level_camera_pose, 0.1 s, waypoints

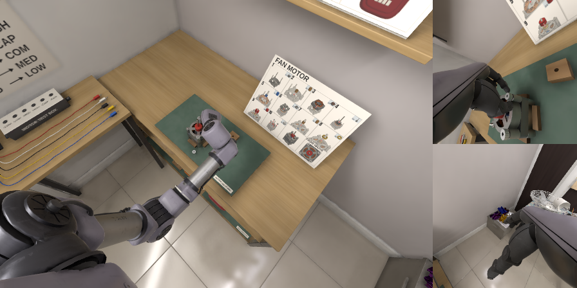R 430 587 -134, 12 94 32, 94 0 -35, 96, tips 15 -12 123, 26 105 124, 5 106 125, -16 106 122, -40 102 103. L -32 730 453, -32 93 18, -19 12 -97, 9, tips 15 -30 124, 22 -65 126, 5 -44 67, -12 -41 60, -27 -39 54. Base. Head 43 63. Camera 833, 0 89 45, 100 0 0
R607647216512594532594500465096t500500500i500500500m500500500r500500500l500500500 L492682363468593518481512403009t500500500i500500500m500500500r500500500l500500500 B500500500 E500500

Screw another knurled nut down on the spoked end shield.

R608647216511594532594501465096 L493682363463593509508513401010t501502501i500501500m500500501r500500501 B500500499 E499500
